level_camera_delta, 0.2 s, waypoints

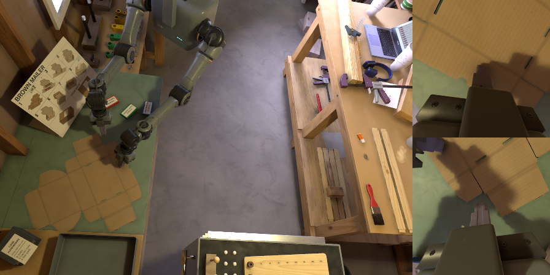R -336 1310 618, 5 92 -39, -99 -1 -14, 0. L -236 1359 468, -27 91 -31, -76 0 64, 0. Base. Camera 2238, 13 89 43, 99 -15 0

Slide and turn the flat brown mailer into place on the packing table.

R502514504500500500501 L526514526503500498500 B500500500
